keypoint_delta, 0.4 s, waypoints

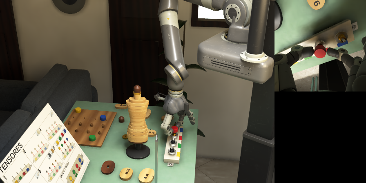R 150 923 1440, 0 100 0, 62 1 78, 30, tips 0 -27 157, 30 108 169, 0 26 160, -30 108 169. Base. Camera 981, -1 45 89, 100 1 0

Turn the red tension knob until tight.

R502500500508500521492500479t500511496i500508495m500482491r500504497 B500500500
